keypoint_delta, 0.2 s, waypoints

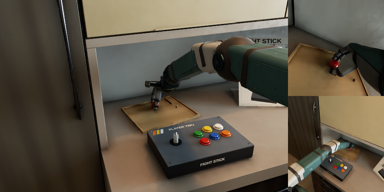R 26 493 971, -25 96 9, -3 -10 99, 28, tips 15 24 124, 24 67 126, 6 68 125. Camera 519, -2 42 91, 100 4 0

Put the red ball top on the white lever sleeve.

R500485497500499515501502485t500507499i499496499m500497499
